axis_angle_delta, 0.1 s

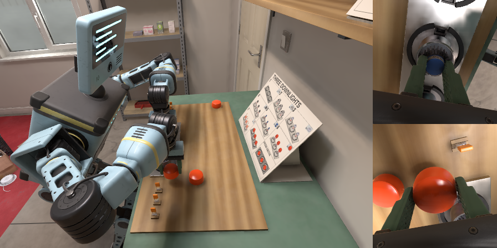R 438 -211 78, 0 -1 -100, -100 0 0, 56. L 399 -2 81, 0 1 -100, -100 0 0, 23. Base. Camera 552 -724 643, -6 82 -57, 100 2 -8

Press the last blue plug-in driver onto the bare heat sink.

right position: 0.0 0.0 0.0; gripper: 4.7
left position: 0.0 0.0 -0.1; gripper: 3.9
